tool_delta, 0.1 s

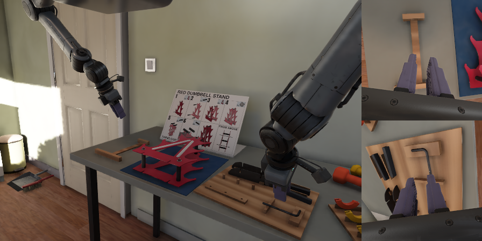R 281 317 550, 30 88 38, -57 48 -67, 20. L -260 225 1003, 35 88 32, 67 0 -74, 20. Base. Camera 400, 1 24 97, 100 -4 0

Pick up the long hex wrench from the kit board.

R500508515502501497500 L500500500
